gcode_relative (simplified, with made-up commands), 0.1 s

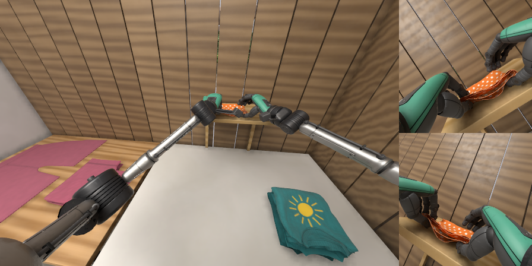R 714 -86 1148, 59 56 -58, 62 15 77, 38, tips 15 22 124, 21 75 125, 4 75 125, -12 74 121, -28 76 109. L 709 17 1140, 68 -12 -73, -73 5 -68, 0, tips 17 -38 125, 21 -53 126, 9 -52 126, -12 -47 121, -28 -49 110. Base. Camera 125 14 1370, 84 13 -52, 15 -99 -1

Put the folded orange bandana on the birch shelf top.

T1 G91 G1 X0.5 Y-0.1 Z0.2 A0.0 B0.0 C0.0 S43.7
T2 G91 G1 X-0.6 Y0.7 Z-0.8
